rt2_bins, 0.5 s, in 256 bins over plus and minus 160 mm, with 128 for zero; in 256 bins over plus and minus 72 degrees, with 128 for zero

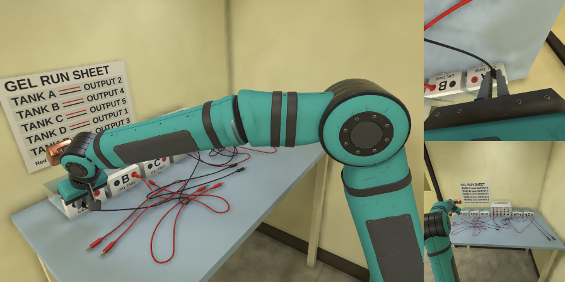R 901 154 75, 55 -11 -82, 20 98 0, 11. Camera 258 506 505, 46 -80 -40, -88 -47 -7

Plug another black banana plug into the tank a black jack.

0 130 128 124 128 128 128 255
